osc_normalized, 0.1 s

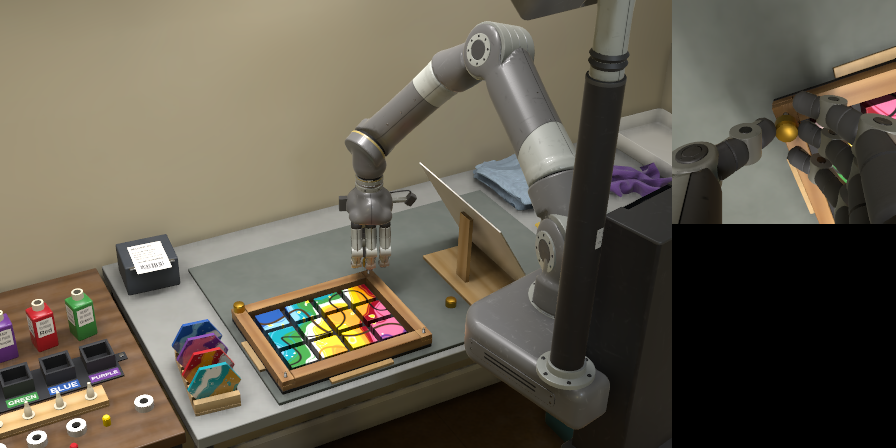R 647 -46 88, 0 0 -100, -82 57 0, 20, tips 0 -20 175, 30 17 177, 0 23 179, -30 16 176. Base. Camera -825 1214 1363, 67 -53 -52, -63 -78 -1

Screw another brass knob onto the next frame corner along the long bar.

[0.000, -0.001, -0.021, 0.000, 0.000, 0.000, 0.93, 0.000, 0.000, 0.000, 0.000, 0.000, 0.000, 0.000, 0.000, 0.000, 0.000, 0.000, 0.000, 0.000, 0.000, 0.000]
